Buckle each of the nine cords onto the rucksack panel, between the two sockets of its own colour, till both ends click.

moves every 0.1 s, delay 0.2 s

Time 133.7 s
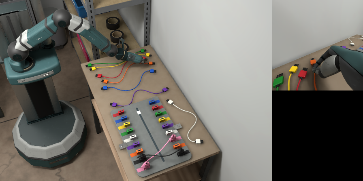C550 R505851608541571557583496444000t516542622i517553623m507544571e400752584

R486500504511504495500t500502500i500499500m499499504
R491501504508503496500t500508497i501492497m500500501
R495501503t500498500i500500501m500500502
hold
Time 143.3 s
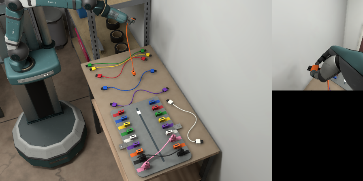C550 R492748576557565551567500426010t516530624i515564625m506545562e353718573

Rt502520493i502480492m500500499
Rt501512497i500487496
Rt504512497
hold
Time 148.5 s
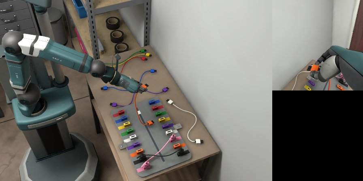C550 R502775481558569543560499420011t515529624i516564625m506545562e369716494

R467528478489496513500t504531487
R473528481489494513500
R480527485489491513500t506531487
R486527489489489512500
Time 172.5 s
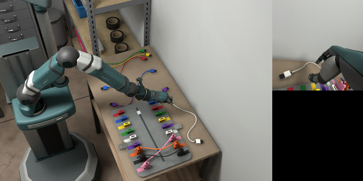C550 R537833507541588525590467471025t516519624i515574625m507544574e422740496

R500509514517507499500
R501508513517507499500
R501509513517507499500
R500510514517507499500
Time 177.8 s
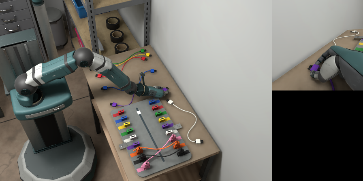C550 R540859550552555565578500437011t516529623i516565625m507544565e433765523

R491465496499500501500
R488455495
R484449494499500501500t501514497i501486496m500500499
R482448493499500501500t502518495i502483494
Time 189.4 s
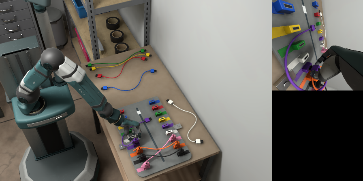C550 R496847456522580444591504541010t515529624i515564625m507545563e409731484

R501506500500500501500
R501508499
R500509499500501499500
R499509500500501498500
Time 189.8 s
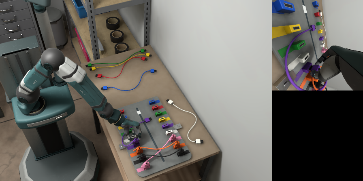C550 R496848456522580444591504542010t515530624i515564625m507545563e409731484

R500511500500501498500
R500513500
R500514499500500499500
R500515499
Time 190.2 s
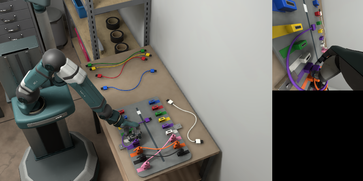C550 R496849456525579444591500541010t513530623i515564625m507545563e411732483

R501514499501501500500
R501513499
R501513499500500501500
hold
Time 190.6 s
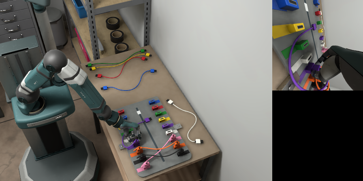C550 R496851456526579444592498540009t512531623i515565625m507545563e412733483

hold
R502508500t504522492i504477491
R502504500t501508498i501492498
R502503500t500499500i500501500
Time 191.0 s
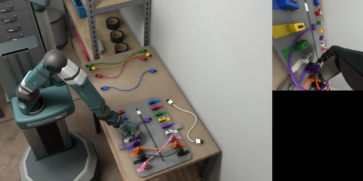C550 R496851456526578444592498540009t512531623i515565625m507545563e412733483

R502502500t500497500i500503500
R502500500t500495500i500504500
R501498501t501490500i500508500m500499505
R497490506500499500500t502489501i500506500m500498507
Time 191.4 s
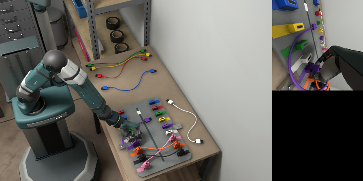C550 R496851456525579444592499540013t512528623i515568625m507545563e411733483

R494482510501499500500t502494501m500498508
R495478511505502498500m499500506
R499479510509506496500i500500501m499501505
R503483508512509495500
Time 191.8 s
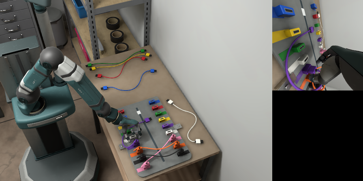C550 R495845458526580445591498540025t514519624i515574625m507542570e408730485

R506488505514511495500
R507492502514511495500
R507493500514511495500
R507493500514511494500
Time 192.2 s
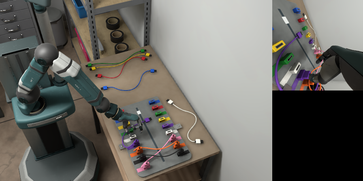C550 R496839462525587457596485526025t514519624i515575626m506543574e403727487

R507493501514511494500
R507494501514511494500
R507494500514511494500
R507495500514511495500
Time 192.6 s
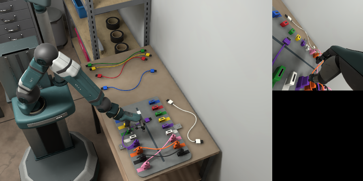C550 R499836463526592471596474505025t514519624i515575626m506543574e403726486

R506495500514511495500
R506495500514511494500
R506494500514510494500
R506494500514510494500
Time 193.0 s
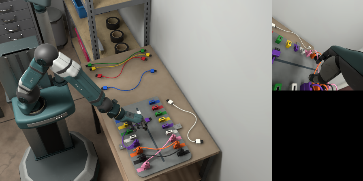C550 R502834463531594487593468483025t514519624i515575626m506543574e403727486

R506495500514510494500
R506496500515510494500
R506495500515510494500
R506495501515510494500
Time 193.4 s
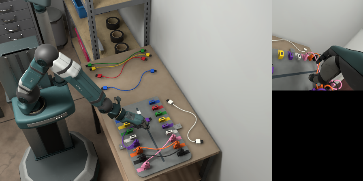C550 R505831464538592502586465462025t514519624i515575626m506543574e403727486

R506496501514509494500
R505496500513508494500
R505496500512508495500
R504497500510506496500
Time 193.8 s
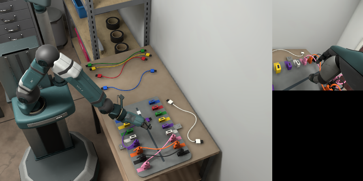C550 R508829465547587515576469443025t514519624i515575626m506543574e404727485

R503498500507504497500
hold
R500499500501501500500
hold
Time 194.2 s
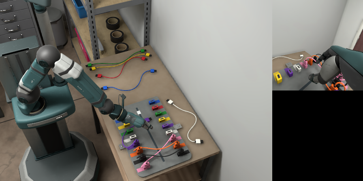C550 R510828465554581522569473433025t514519624i515575626m506543574e405728485

R500500500500500500500
B499500500
B492500500
B479500500
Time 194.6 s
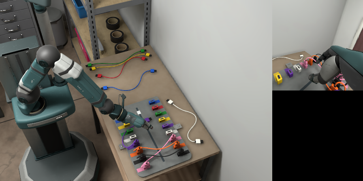C550 R510828465554581523569474432025t514519624i515575626m506543574e405728485

B464500500
B452500500
B444500500
B441500500
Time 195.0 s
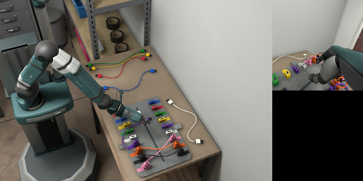C550 R506828476553581523569474432025t514519624i515575626m506543574e402728493

B443500500
B449500500
B459500500
R500500499 B472500500
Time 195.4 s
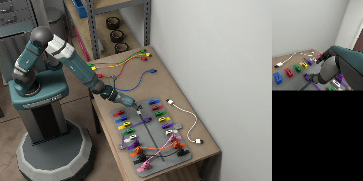C550 R497828499554581523569473433025t514519624i515575626m506543574e392728516

B487500501
hold
hold
hold
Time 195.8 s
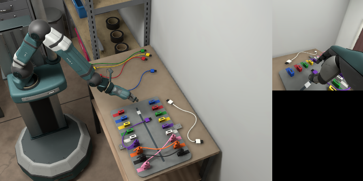C550 R493828508554581523569473433025t514519624i515575626m506543574e387728528

hold
hold
hold
R501504496503502499500
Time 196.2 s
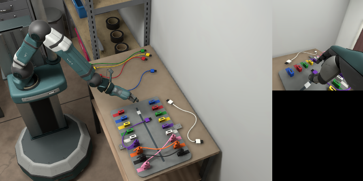C550 R493828508553581523569473433025t514519624i515575626m506543574e388728528

R502509492505505498500
R504515487508507496500
R505518483511509495500
R506521481512511495500
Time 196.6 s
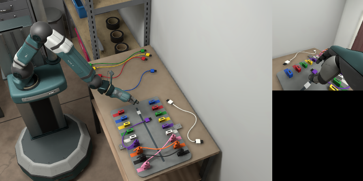C550 R494830506556579524565476428025t514519624i515575626m506543574e389729527

R506522479513511494500
R506523479513511494500
R505523479513511494500
R505521480512510494500
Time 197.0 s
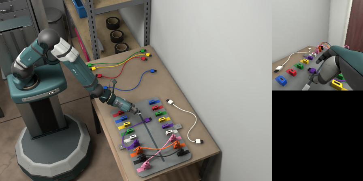C550 R497839498567569529551486415025t514519624i515575626m506543574e397736522

R505519482511509494500
R504515486508507495500
R502510490506505497500
R500505494
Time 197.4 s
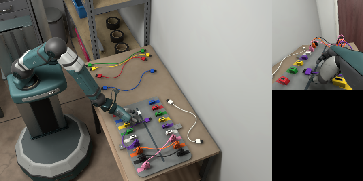C550 R500848490576557530538498408025t514519624i515575626m506543574e404744517

hold
hold
hold
R506504503500499500500
R513509506500498500500
